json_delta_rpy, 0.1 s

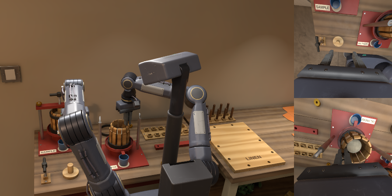R 443 24 170, -1 0 -100, -25 97 0, 7. L 331 285 211, 0 0 -100, -1 -100 0, 62. Base. Camera -809 387 988, 83 -30 -46, -31 -95 7

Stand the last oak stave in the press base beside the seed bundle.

{"right": {"position": {"x": -0.7, "y": 0.1, "z": -3.4}, "grip": 0.00}}
